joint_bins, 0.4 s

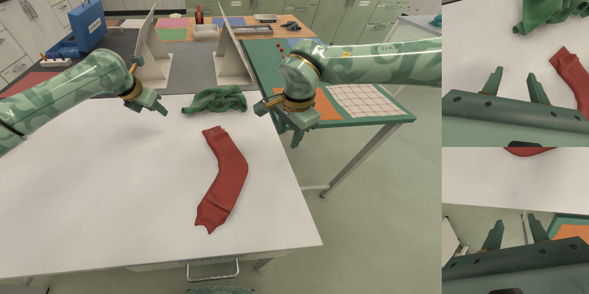R joints 114 34 -110 102 -118 99 -80, 505 -188 957, 7 -16 -99, 91 42 0, 48. L joints 80 42 -69 88 90 -82 41, 641 213 946, 44 -21 -87, -44 -90 -1, 48. Torso joints 290. Base. Head 0 50. Camera 161 0 1321, 64 0 -76, 0 -100 0

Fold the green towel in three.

139 132 124 142 129 124 139 111 121 131 146 142 124 114 137 111 98 128 128 128 128 128
